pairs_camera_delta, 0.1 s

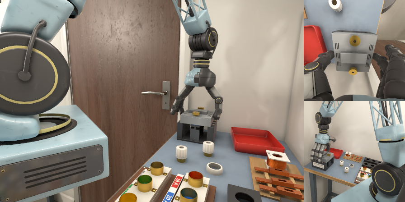R 187 44 677, -2 98 18, -90 -10 43, 113, tips 0 -71 176, 30 96 176, 0 65 178, -30 96 176. Camera 264, 0 -99 -17

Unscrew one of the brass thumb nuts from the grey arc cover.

position x=+0 y=-18 z=-3 rotation rx=+0.0 ry=+0.0 rz=-0.1 grip=+2 thumb thumb_x=+0 thumb_y=-1 thumb_z=+1 index index_x=+0 index_y=+0 index_z=+0 ring ring_x=+0 ring_y=+0 ring_z=+0
